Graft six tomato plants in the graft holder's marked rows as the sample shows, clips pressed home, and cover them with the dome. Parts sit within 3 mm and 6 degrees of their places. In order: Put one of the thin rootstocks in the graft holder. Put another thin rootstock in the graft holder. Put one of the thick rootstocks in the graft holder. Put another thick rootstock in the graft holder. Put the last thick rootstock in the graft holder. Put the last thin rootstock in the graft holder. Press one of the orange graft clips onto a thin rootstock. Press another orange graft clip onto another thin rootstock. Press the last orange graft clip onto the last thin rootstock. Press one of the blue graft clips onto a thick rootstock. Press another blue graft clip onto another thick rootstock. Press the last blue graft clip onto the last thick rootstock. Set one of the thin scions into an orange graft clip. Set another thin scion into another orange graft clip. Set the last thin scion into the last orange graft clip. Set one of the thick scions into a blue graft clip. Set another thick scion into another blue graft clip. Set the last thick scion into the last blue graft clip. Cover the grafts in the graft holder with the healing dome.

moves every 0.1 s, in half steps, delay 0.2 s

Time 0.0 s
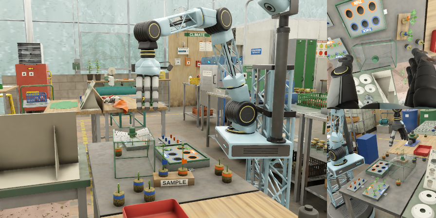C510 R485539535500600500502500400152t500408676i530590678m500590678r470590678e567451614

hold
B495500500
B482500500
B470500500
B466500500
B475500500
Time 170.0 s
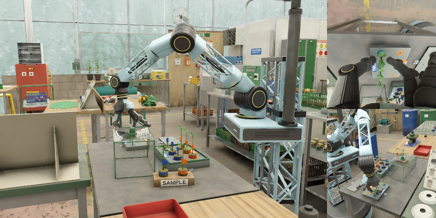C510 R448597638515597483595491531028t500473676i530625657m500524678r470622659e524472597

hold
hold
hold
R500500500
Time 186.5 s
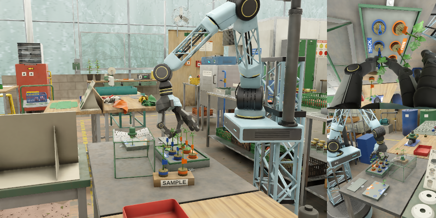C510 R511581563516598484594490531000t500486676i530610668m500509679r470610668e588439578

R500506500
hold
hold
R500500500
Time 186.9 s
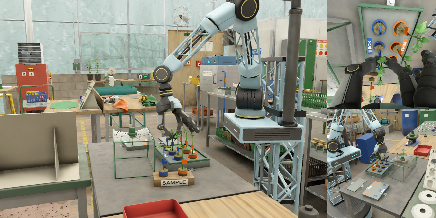C510 R511582563515598484594490531000t500486676i530610668m500509679r470610668e588440577

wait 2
R500502500t500501500m500497499
Rt500500499m500499500
R500502500t500499500m500501500
hold
Rt500499500m500501500
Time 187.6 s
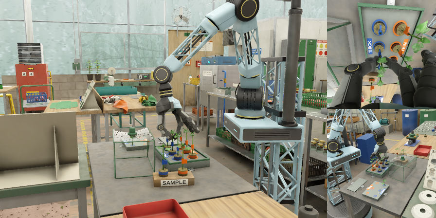C510 R511583563515598484594490531001t500485676i530610668m500510679r470610668e587440577

Rt500498500m500502500
Rt500494500i500501499m500505500r500501499
R500498500t500491500i500508495m500510499r500508495
R500484500t500489500i500510493m500511499r500509494
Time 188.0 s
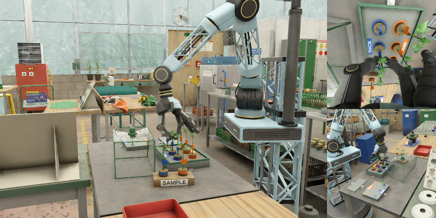C510 R511583563515598484594490531005t500484676i530610668m500512679r470610668e587440577

R499464502i500510493m500509499r500509493
R499436502t500496500i500507494r500507494e531478529
R495418504t500499500i500505496r500506495e534474539
R477424518e519480533
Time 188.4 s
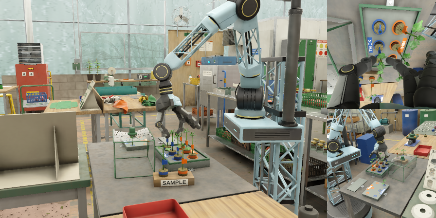C510 R510578563515598484594490531026t500473676i530621660m500523678r470619661e589439579

R456444538e492494519
R431474557e461510497
R417496569500500500500e437524482
R410514576e422534475
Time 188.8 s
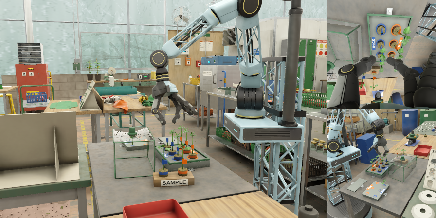C510 R505564568515598484595490531028t500473676i530624657m500524678r470624657e592435585

R408524575
R411530575
R412534573
R415538572
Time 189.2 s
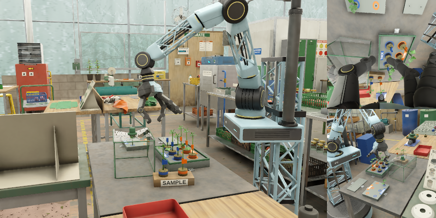C510 R486567583516598484594490531028t500473676i530624657m500524678r470624657e577441581

R416544571
R419552567499500504500
R426560563i500500499
R445568547
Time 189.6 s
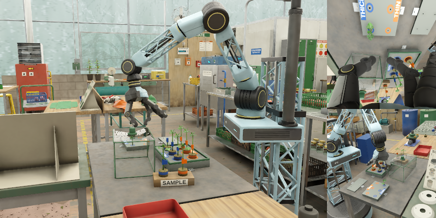C510 R469575597516597484594490531028t500473676i530624657m500524678r470624657e558451580

R465574529i500501499e442548496
R485576511
R498570503
R503556500
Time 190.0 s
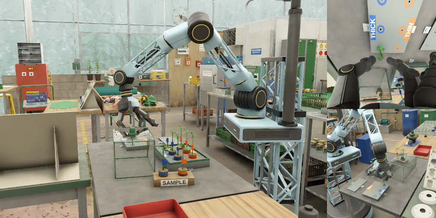C510 R458589606515598484594491532028t500473676i530625656m500524678r470624657e542462581

R500536500
R501520498
R500508500500500500500
hold
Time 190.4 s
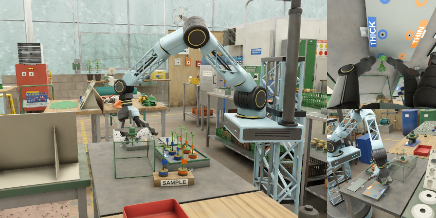C510 R458600606514598484595492532028t500473676i530625657m500524678r470624657e537467580

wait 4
R503500500t500503500m500497500
R503502500t500505500m500496500
Rt500505500m500496500
Rt500505500m500496500
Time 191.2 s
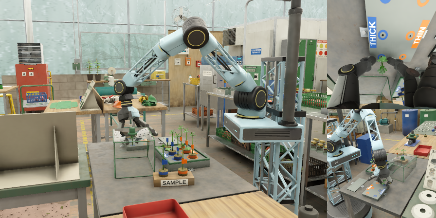C510 R458600606514598484595492532027t500473676i530625657m500524678r470624657e536468580

R502502501t500505500m500496500
Rt500505500m500496500
Rt500505500m500496500
R500502500t500505500m500496500
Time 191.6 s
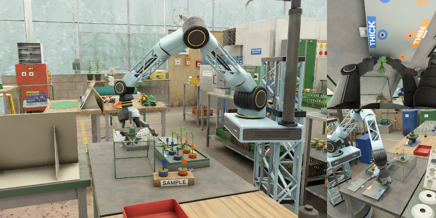C510 R459601606514598484595492532016t500479676i530625657m500519678r470624657e536468580

Rt500505500m500496500
Rt500505500m500496500
Rt500504500m500496500
Rt500504500m500496500
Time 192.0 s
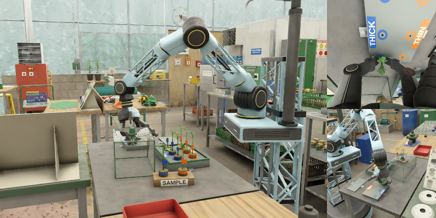C510 R459601606514598484595492532006t500485676i530625657m500514678r470624657e536468580

Rt500501499i500499501m500498499
R500500500t500503498i500495505m500494497r500496504
R500488500t500504498i500493506m500493497r500493506
R500472500i500493506m500494498r500492506
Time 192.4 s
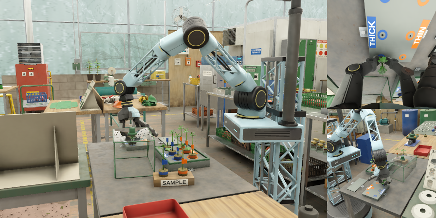C510 R459601606514598484595492532001t500487676i530625657m500512678r470624657e536468580

R502454501t500502499i500493506m500497499r500492506
R505442496i500494504r500492506
R519428487i500498502
R539418479i500499500
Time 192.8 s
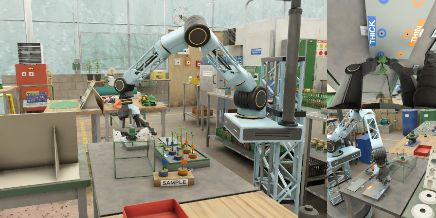C510 R459596606514598484595492532001t500487675i530617664m500511678r470616664e539465581

R560424466i500498501e578444493
R573438458
R583454451t500503499i500497502m500496498
R586460450i500497502m500495498r500499500
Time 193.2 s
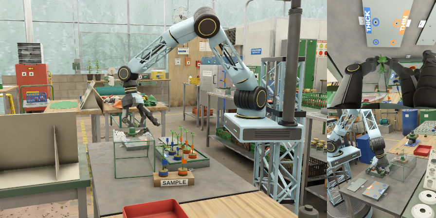C510 R466581602513598484595492531001t500487675i530613666m500511678r470610668e551455581

R589466450t500504499i500496503r500498501
R590472448i500495503m500494498r500496502
R591480447i500495503r500495503
R587488449501500496500i500495502r500494503
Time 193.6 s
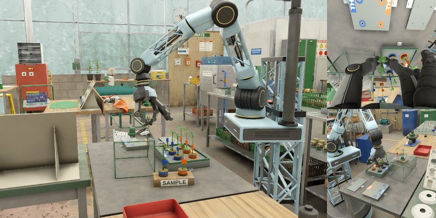C510 R483572592513598484595492531001t500487675i530609669m500511678r470608669e570444582

R574500457i500496502r500496502
R556512469t500503499i500499501m500495498r500499500
R531520483i500501500m500496498r500502499
R512522494t500502499i500504498m500496499r500504498
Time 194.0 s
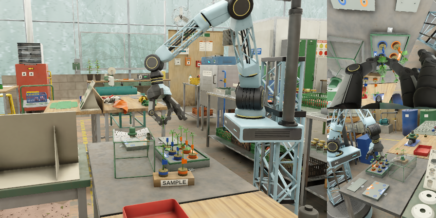C510 R501570582515598484595491531000t500488676i530603672m500511678r470603672e585436586

R500516500i500504497r500505497
R497506500500500500500i500504497r500505498
R500500500i500503498r500504498
hold
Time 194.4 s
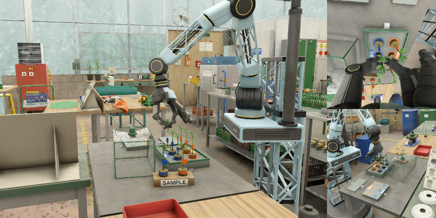C510 R505574579515598484594490531001t500487676i530606671m500512678r470606670e586436585

hold
hold
Ri500501499
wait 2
R500512500
R500524500499500502500
